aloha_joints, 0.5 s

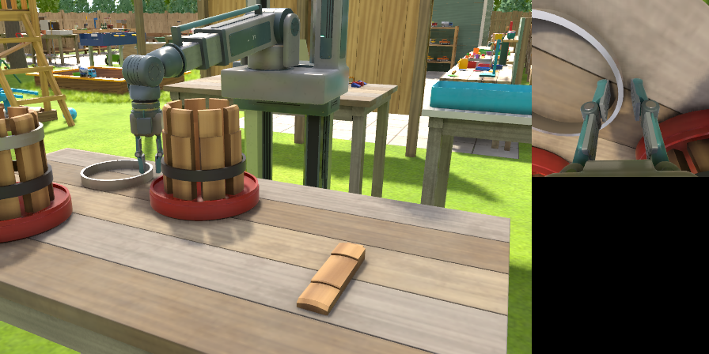R joints 6 81 56 56 0 -81 -35, 612 -65 29, 0 0 -100, -48 88 0, 26. Torso joints 634. Base. Camera 1505 651 372, -86 -39 -32, -42 91 0
[0.113, 1.417, 0.056, 0.056, -0.003, -1.417, -0.614, 0.27, 0.634, 0.000, 0.000, 0.000]

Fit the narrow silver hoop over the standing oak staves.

[0.113, 1.394, 0.057, 0.057, -0.003, -1.392, -0.612, 0.00, 0.634, 0.000, 0.000, 0.000]
